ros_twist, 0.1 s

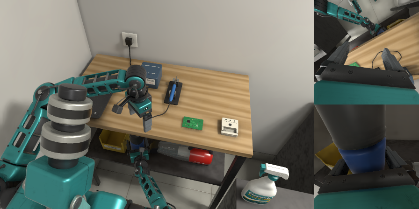R 555 -2 578, 90 41 -14, 42 -91 1, 92. L 400 -92 1004, 0 0 -100, 67 75 0, 90. Camera -86 -272 1668, 65 15 -75, 23 -97 0

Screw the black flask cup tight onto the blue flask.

right_twist: {linear: {x: -0.031, y: -0.017, z: 0.002}, angular: {x: 0.00, y: 0.00, z: 0.00}}
right_gripper: {position: 0.092}
left_twist: {linear: {x: 0.000, y: 0.000, z: 0.000}, angular: {x: 0.00, y: 0.00, z: 0.00}}
left_gripper: {position: 0.090}
